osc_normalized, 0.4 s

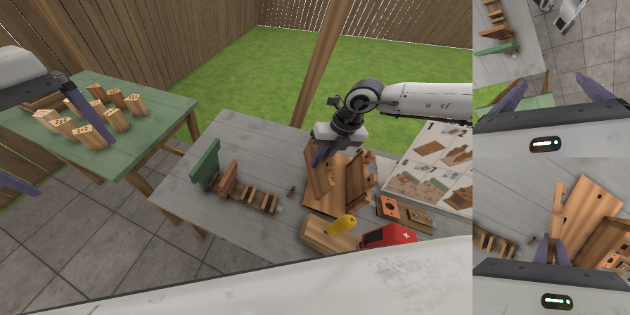R 427 -344 113, 1 0 -100, -22 -97 0, 15. L 370 265 328, 0 0 -100, -78 62 0, 128. Base. Head -9 52. Camera 145 -11 564, 61 -9 -78, -15 -99 0

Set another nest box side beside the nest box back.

[0.021, -0.152, -0.028, 0.004, 0.006, -0.428, 1.00, 0.000, 0.000, 0.000, 0.000, 0.000, 0.000, -1.00, 0.000, 0.000, 0.000, 0.000, 0.000]
